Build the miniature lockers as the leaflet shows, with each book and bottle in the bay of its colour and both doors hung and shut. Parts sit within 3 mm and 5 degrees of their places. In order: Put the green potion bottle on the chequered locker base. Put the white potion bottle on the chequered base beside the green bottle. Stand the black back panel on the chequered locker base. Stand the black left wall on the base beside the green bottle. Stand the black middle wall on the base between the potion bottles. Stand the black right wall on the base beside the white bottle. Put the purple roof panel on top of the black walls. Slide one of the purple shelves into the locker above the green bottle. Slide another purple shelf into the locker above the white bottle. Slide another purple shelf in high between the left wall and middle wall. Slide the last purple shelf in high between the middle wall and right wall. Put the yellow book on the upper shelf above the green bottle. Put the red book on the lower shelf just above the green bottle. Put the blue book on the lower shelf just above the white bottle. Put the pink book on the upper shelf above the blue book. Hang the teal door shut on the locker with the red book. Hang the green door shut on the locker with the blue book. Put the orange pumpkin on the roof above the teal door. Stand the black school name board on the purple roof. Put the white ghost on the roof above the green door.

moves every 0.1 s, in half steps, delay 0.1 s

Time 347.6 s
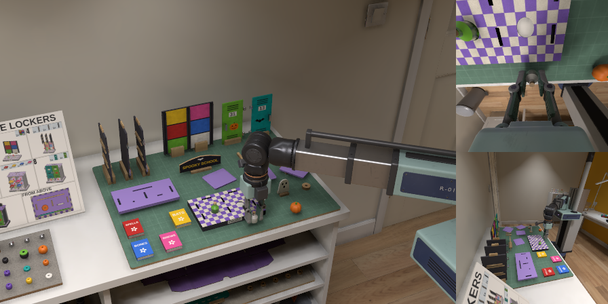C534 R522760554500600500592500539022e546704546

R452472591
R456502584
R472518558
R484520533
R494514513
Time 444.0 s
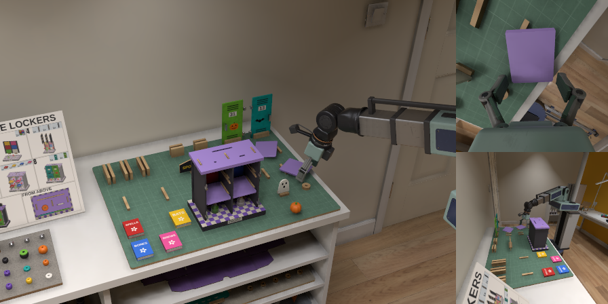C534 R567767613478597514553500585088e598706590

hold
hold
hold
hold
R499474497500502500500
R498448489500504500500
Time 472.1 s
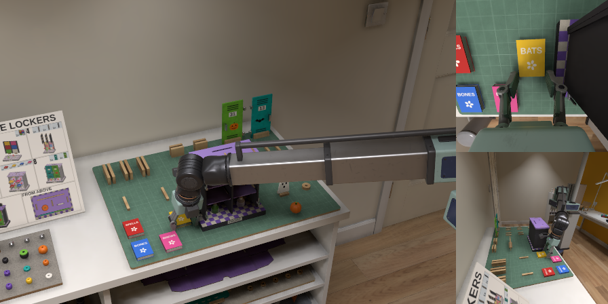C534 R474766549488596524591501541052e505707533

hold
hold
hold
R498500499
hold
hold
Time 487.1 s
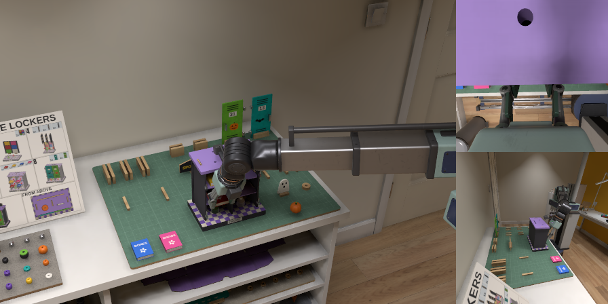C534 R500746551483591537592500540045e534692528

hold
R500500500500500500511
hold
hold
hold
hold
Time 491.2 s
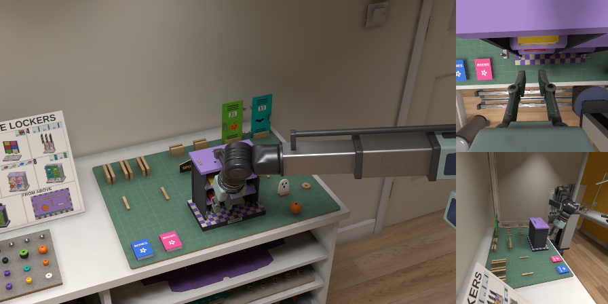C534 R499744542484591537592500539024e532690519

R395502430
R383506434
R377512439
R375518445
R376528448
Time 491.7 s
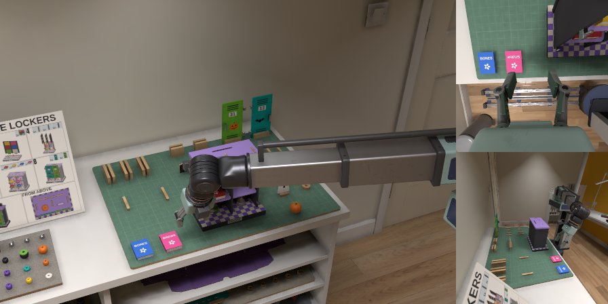C534 R476745528484591537592500539060e507692507

R379536453499500502500
R395544459
R415548468
R444542479
R469530488
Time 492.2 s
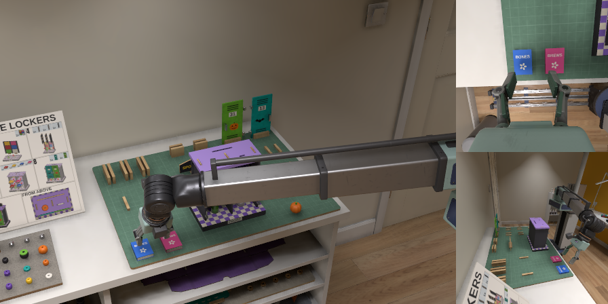C534 R453754519484591537592501539060e486700499

R489516495
hold
hold
hold
hold
hold
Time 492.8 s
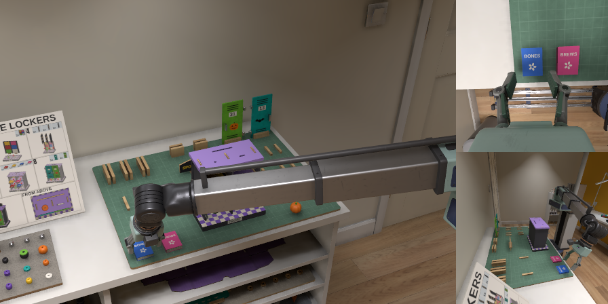C534 R450757518483591537592501539060e484702499

hold
R500522500
R502542501501500498500
R502554501
R500544500
R501526498
hold
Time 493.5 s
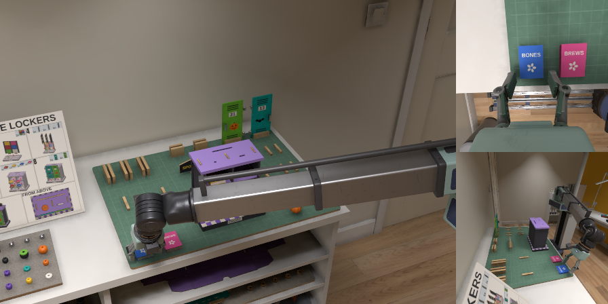C534 R450764518484591537592500539060e484708499

hold
R500500500500500500476
hold
hold
hold
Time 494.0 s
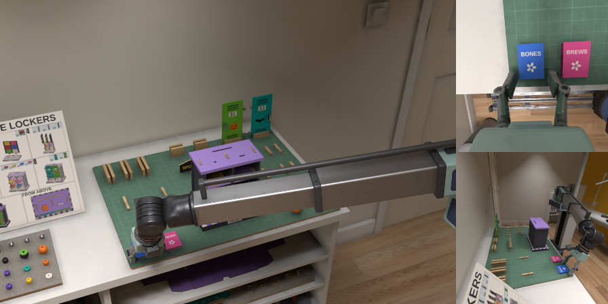C534 R450766518484591537592500539053e484710499

hold
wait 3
R500486500
R500476500
R503472499
R507478500
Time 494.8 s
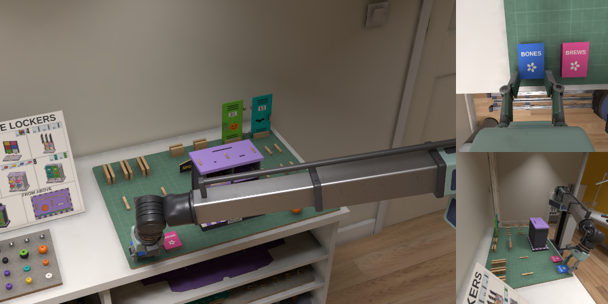C534 R450764518484591537592500539045e484708499

R513480502
R525476503
R553462508
R583452514
R609448522
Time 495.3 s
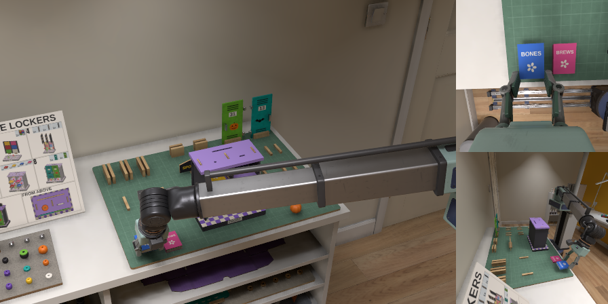C534 R454759518484591537592500539045e488703499

R622450528
R628458533
R629462536
R631468539
R630472541
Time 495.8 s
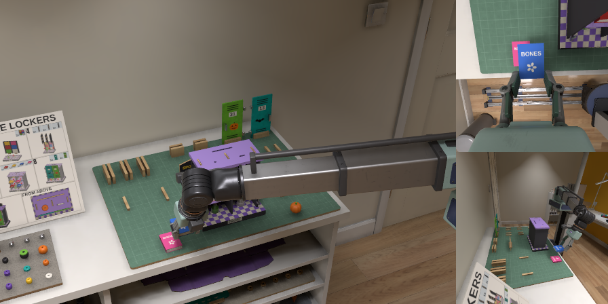C534 R483748525483591537592501539045e520693506

R631478547
R629482553
R627490559
R619494563
R599502561
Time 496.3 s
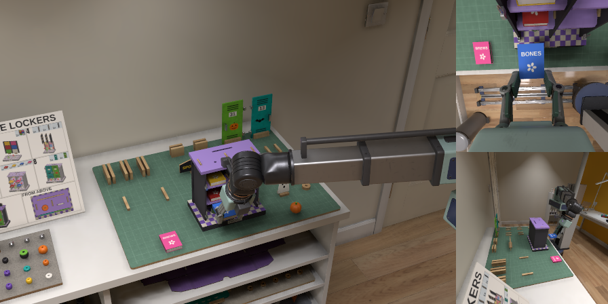C534 R508744534483591537592501539045e542689513

R575506554
R545508541
R522506528
R509504518
R503504514
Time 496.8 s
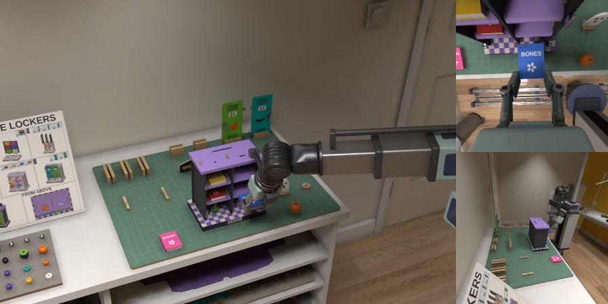C534 R523745545484591537592500539045e558690523

R500504510
hold
hold
hold
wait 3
R492500519
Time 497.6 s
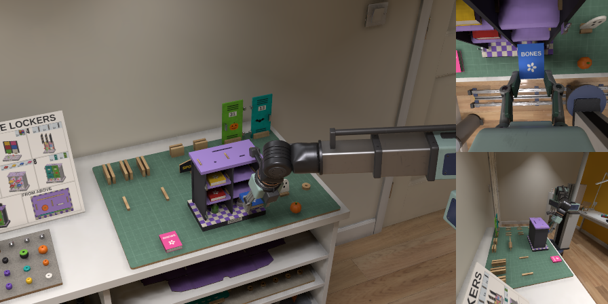C534 R524745547484591537592500539045e558690524

R483502539
R475502558
R474502562
R479504548500502500500
R484508533
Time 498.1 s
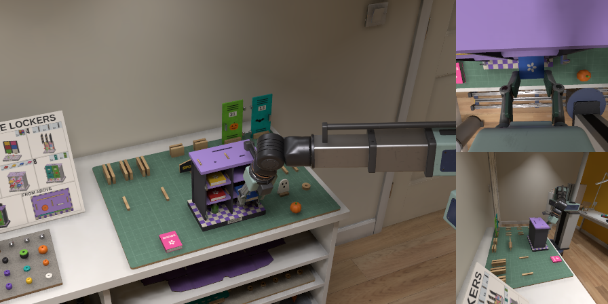C534 R520746556484591537592500539045e554691531

hold
R498504506
hold
hold
R500500500
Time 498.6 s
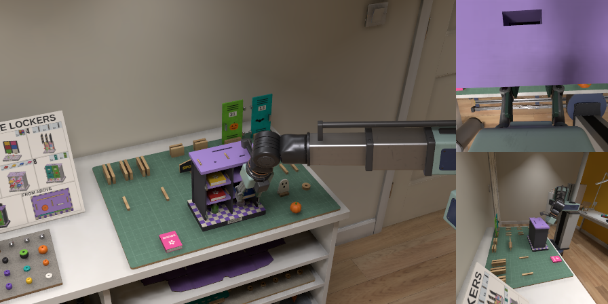C534 R519747559484591538592500539045e552692534

R500500500500500500511
hold
hold
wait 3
R504502491
R508502481500498500500
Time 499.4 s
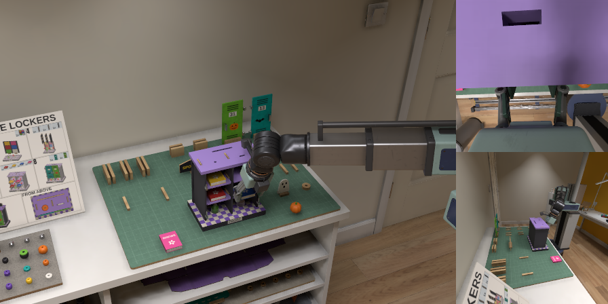C534 R519747559484591538592500539056e552692534

R510504475
R510504475
R507502483
hold
hold
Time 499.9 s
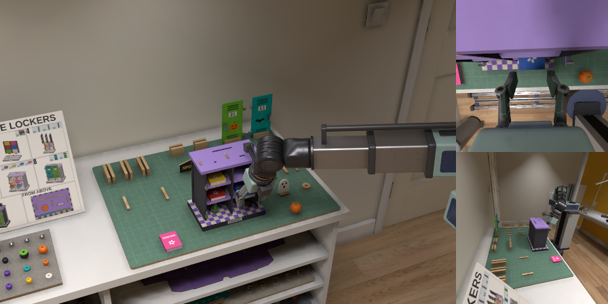C534 R520747555484591537592500539056e554692531

R500500500500500500468
hold
hold
hold
hold
hold
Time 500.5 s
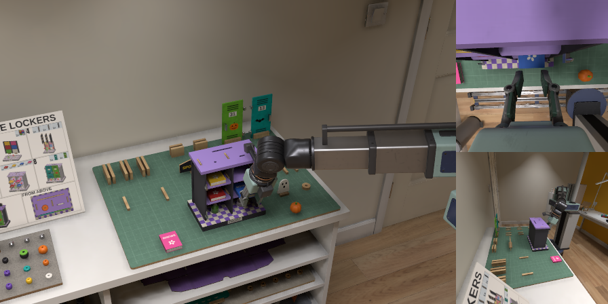C534 R520747554484591537592500539026e554692530

R499500504
R495500514
R490500525
R484500533
R484500533
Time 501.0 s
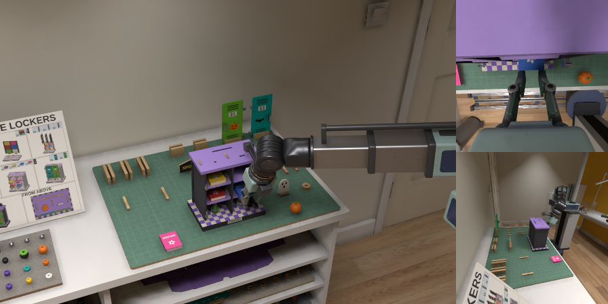C534 R520747556484591537592500539024e554692532

R488500524
hold
hold
hold
R508494481
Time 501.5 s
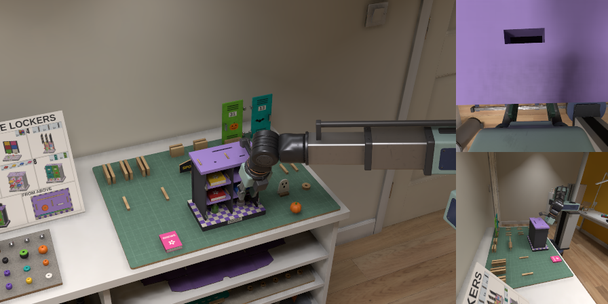C534 R518747561484591537592500539024e551692536

R515490464
R517488458
R511490466498500499500
R503494478
R496496481496500499500
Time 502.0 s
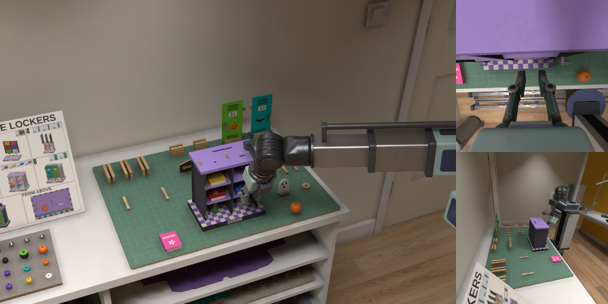C534 R520745555484591537592500539024e554691531

R487496474
R470496462496500499536
R443496446493500500500
R416496432491500499500
R395500427491500499500
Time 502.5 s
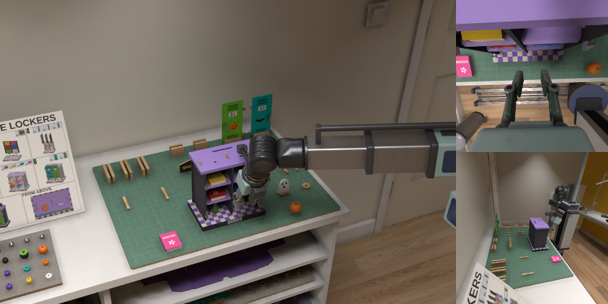C534 R512744545484593533592502539056e545689525

R384506429491498499500
R379514436491498499500
R377520442490500500500
R377528446490500500500
R380536451490500500500
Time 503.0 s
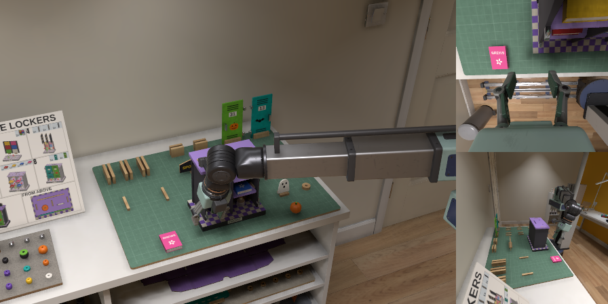C534 R486747532485595527592503539060e519691516

R398544458490498500500
R421546467491500499500
R450540477493500500500
R474528489
R491516496
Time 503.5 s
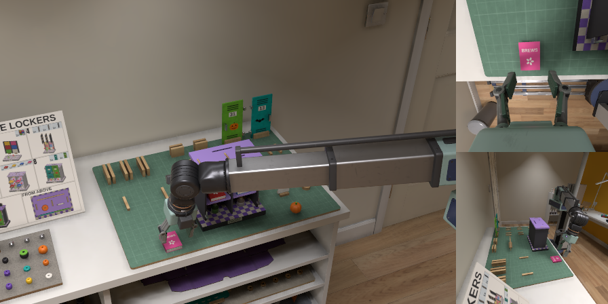C534 R470755525486597522592505539060e504697513

hold
R500502500
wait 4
R500524500502500497500
R497544501503500495500
R497556501503500495500
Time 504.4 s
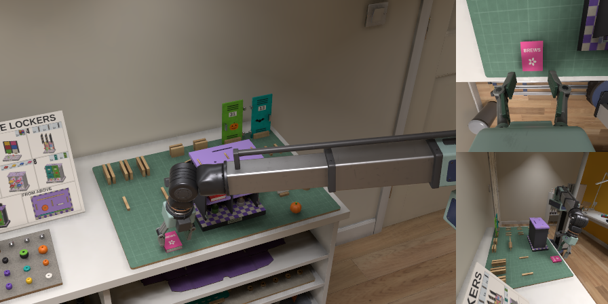C534 R469757525485597521592505539060e502699513

R497546501502500497500
R500526500
hold
hold
R500500500500500500476
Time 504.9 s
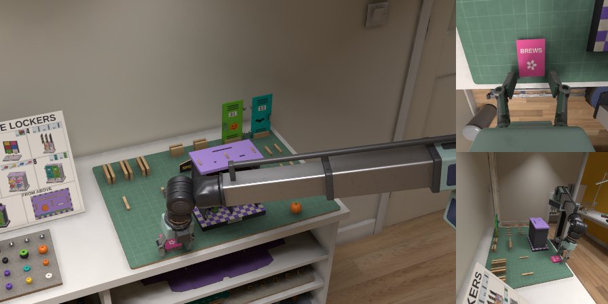C534 R469766525488597523592502539060e500707512

hold
hold
hold
hold
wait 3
R502486501
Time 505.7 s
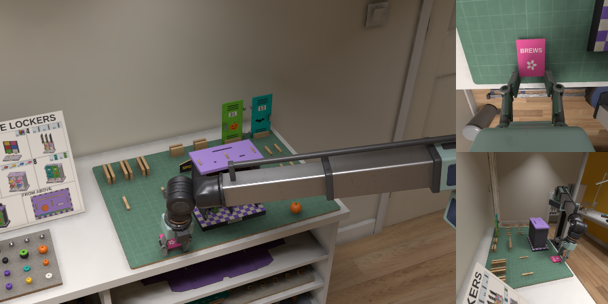C534 R469766525488597523592502539045e500707512

R503472499
R507460500
R516456501
R540444506
R565428511501500498500
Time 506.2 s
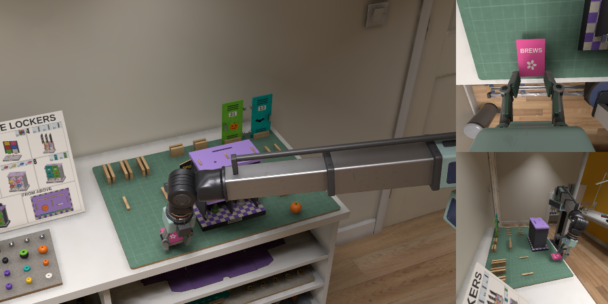C534 R472758525488597523592502539045e503700512

R591420517
R606422520
R612428524
R617436528
R618440533
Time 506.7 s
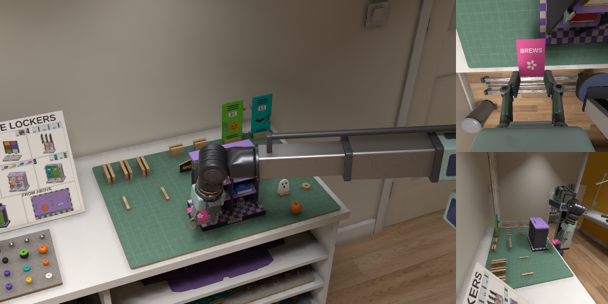C534 R491743529488597523592502540045e520688515

R620448537499500497500
R619452546
R614460552
R594472553501502498500
R571484549
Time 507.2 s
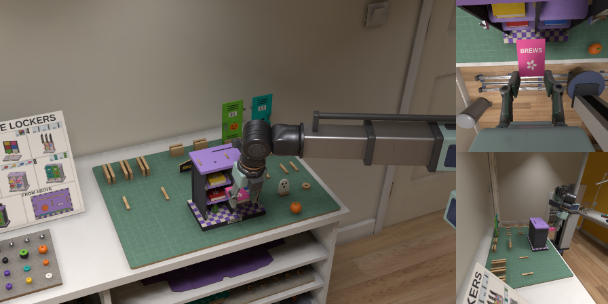C534 R518732539489597523592501540045e549677524

R543492537
R522498525
R509502518
R501504516
hold
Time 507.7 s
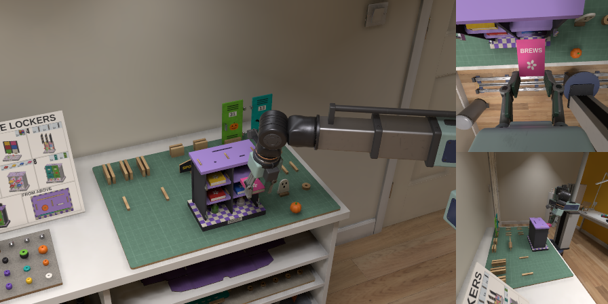C534 R524731545490597523592500539045e555676528

hold
hold
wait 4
R492500519
R485502539499498502500
R477502557
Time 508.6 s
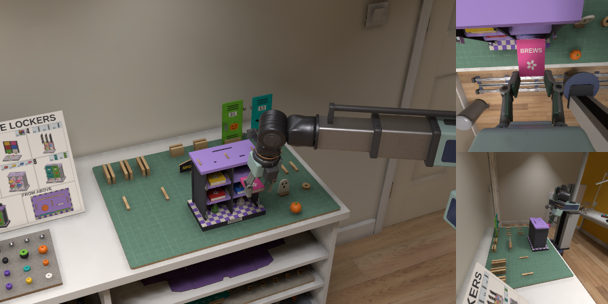C534 R524732546490597524592500539045e554676530

R476504559498498503500
R478504546
R486508531
hold
hold
